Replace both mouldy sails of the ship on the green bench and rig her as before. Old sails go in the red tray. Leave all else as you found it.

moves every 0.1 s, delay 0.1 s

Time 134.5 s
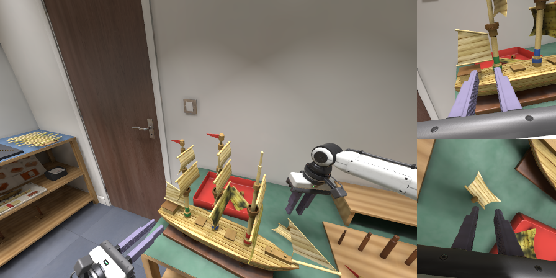C524 R577620360491599511401492491029e613547283 L455615345555509583583500444030e384598223

R502509502501469495500
R502509502501469496500
R503508503501468496500
R503508503501468496500
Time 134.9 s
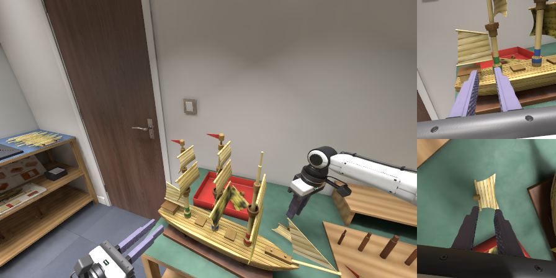C524 R578623360493599509413498451029e611548285 L455615345555509583583500444030e384598223

R502509502500469496500
R502509502500469497500e494500506
R502509503500468497500e494500505
R503509503501468497500e495503504
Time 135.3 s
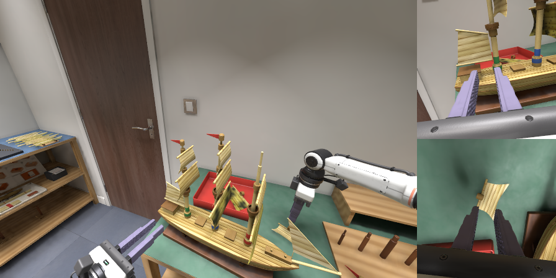C524 R579627361494600506446502416029e609549287 L455615345555509583583500444030e384598223

R502509502500468497500e495503503
R502509502500469498500e494503505
R502509502500469498500e494504505
R503510502500468498500e493502507
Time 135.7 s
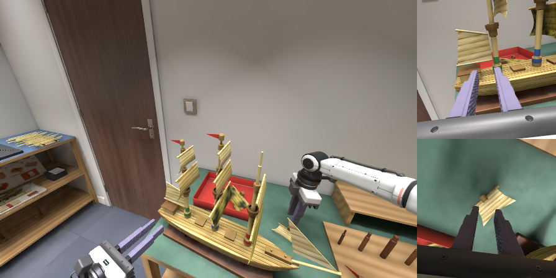C524 R580631362496600503492503400029e606550289 L455615345555509583583500444030e384598223

R503510503499468498500e492502505
R503509504499468498500
R503511503499469498500
R503511502499471499500
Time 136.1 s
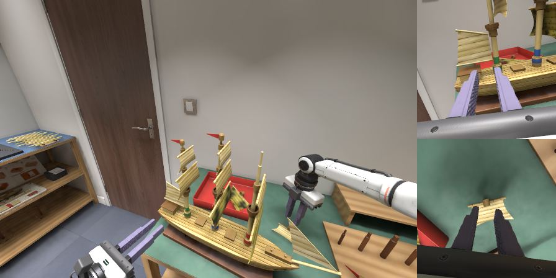C524 R582636364498600500540501409029e602552292 L455615345555509583583500444030e384598223

R502508502500476500500
R501506502500483500500
R501503501500491499500
hold
